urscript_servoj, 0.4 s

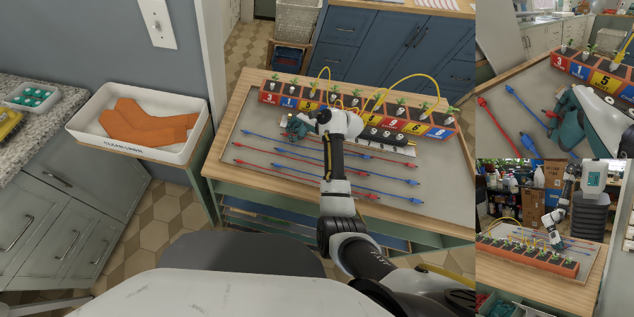R joints 24 8 87 40 -77 6, 557 -158 29, -11 54 -84, 99 13 -5, 2, tips 17 34 106, 18 58 108, 7 43 71, -10 41 63, -21 40 57. Torso joints 384. Base. Head 3 57. Camera 70 1 631, 53 3 -85, 6 -100 0
servoj([0.4205, 0.1393, 1.5162, 0.6912, -1.3355, 0.1019])
rq_move(250)
set_thumb([0.017, 0.034, 0.106])
set_index([0.018, 0.058, 0.108])
set_middle([0.007, 0.043, 0.071])
set_ring([-0.010, 0.041, 0.063])
set_little([-0.021, 0.040, 0.057])
set_torso([0.384])
set_base([0.000, 0.000, 0.0000])
set_head([0.0569, 0.9936])

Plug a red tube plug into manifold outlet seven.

servoj([0.4282, 0.1439, 1.5498, 0.6919, -1.3684, 0.1270])
rq_move(255)
set_thumb([0.018, 0.041, 0.103])
set_index([0.019, 0.052, 0.104])
set_middle([0.007, 0.043, 0.068])
set_ring([-0.010, 0.042, 0.060])
set_little([-0.021, 0.041, 0.054])
set_base([0.000, 0.000, 0.0001])
